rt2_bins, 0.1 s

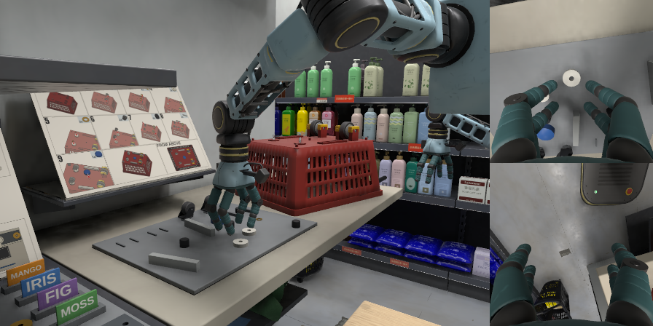R 333 -301 47, 0 0 -100, 0 100 0, 112, tips 19 -66 131, 19 66 131, -19 66 131, -19 -66 131. L 269 526 53, 0 -1 -100, -21 98 -1, 40, tips 19 28 131, 19 -28 131, -19 -28 131, -19 28 131. Base. Camera -363 887 303, 84 -51 -17, -52 -85 0

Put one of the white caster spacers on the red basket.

0 128 128 128 128 128 128 0 128 128 128 128 128 128 128 128 128 128 128 128 128 128 122 129 128 128 165 128 128 128 128 128 128 128 128 128 128 128 128 128 128 128
